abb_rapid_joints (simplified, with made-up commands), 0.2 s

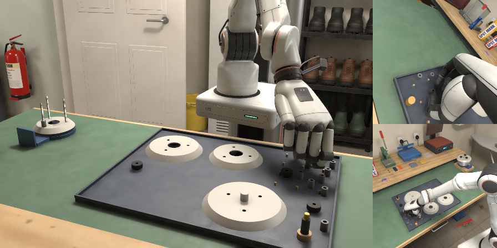R joints -34 15 119 30 13 -44, 515 366 846, 0 0 -100, 71 70 0, 9, tips 24 45 155, 25 90 156, 9 62 105, -14 57 94, -31 55 84. Torso joints 440. Base. Camera 1359 528 1263, -81 -46 -36, -50 87 0
MoveAbsJ [-34.3,15.0,118.6,29.7,13.3,-44.2], v10, fine, tool0;
g_MoveTo 9.5;
Set_thumb [24.1,44.9,154.6];
Set_index [24.7,89.7,156.4];
Set_middle [8.7,61.6,104.9];
Set_ring [-14.0,57.3,93.8];
Set_little [-30.5,55.4,84.2];
Set_torso [440.4];
Set_base [0.0,0.0,0.0];

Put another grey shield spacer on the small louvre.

MoveAbsJ [-34.4,15.9,119.0,34.1,11.9,-47.9], v100, fine, tool0;
g_MoveTo 6.6;
Set_thumb [24.0,45.3,154.6];
Set_index [24.7,85.6,156.3];
Set_middle [8.6,61.8,105.3];
Set_ring [-14.1,57.5,94.1];
Set_little [-30.2,55.5,84.2];
